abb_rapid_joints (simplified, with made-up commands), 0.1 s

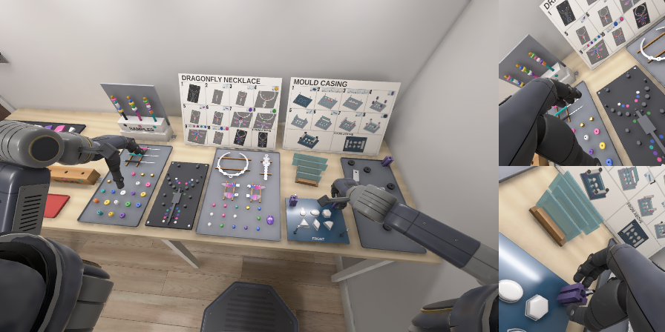R joints 75 66 -116 111 21 -59 55, 447 -271 54, 1 -15 -99, 100 3 1, 29, tips 15 25 124, 23 69 126, 6 69 126, -10 41 62, -21 39 56. L joints 89 54 -62 119 58 -92 9, 404 368 230, 0 0 -100, -100 0 0, 96, tips 15 12 123, 21 -106 124, 4 -106 125, -13 -107 122, -28 -104 102. Torso joints 660. Base. Camera 107 7 664, 60 5 -80, 9 -100 0
T_ROB_R: MoveAbsJ [74.6,66.0,-115.5,111.2,21.3,-58.7,55.4], v10, fine, tool0;
T_ROB_R: g_MoveTo 29.4;
T_ROB_R: Set_thumb [14.7,24.6,124.5];
T_ROB_R: Set_index [23.4,68.9,125.7];
T_ROB_R: Set_middle [6.3,69.0,125.7];
T_ROB_R: Set_ring [-9.6,40.8,61.9];
T_ROB_R: Set_little [-21.4,39.5,56.1];
T_ROB_L: MoveAbsJ [88.9,53.5,-61.6,118.8,57.8,-92.0,8.8], v10, fine, tool0;
T_ROB_L: g_MoveTo 96.0;
T_ROB_L: Set_thumb [15.1,12.0,123.1];
T_ROB_L: Set_index [21.1,-105.7,124.2];
T_ROB_L: Set_middle [4.0,-106.2,125.3];
T_ROB_L: Set_ring [-12.5,-106.9,121.5];
T_ROB_L: Set_little [-28.1,-104.4,102.2];
Set_torso [660.2];
Set_base [0.0,0.0,0.0];

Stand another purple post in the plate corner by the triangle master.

T_ROB_R: MoveAbsJ [75.1,67.4,-114.4,112.5,23.2,-59.3,54.7], v60, fine, tool0;
T_ROB_R: g_MoveTo 29.3;
T_ROB_R: Set_thumb [14.7,24.8,124.5];
T_ROB_R: Set_index [23.4,69.8,125.7];
T_ROB_R: Set_middle [6.3,69.8,125.7];
T_ROB_R: Set_ring [-9.6,40.8,63.9];
T_ROB_R: Set_little [-21.4,39.5,58.1];
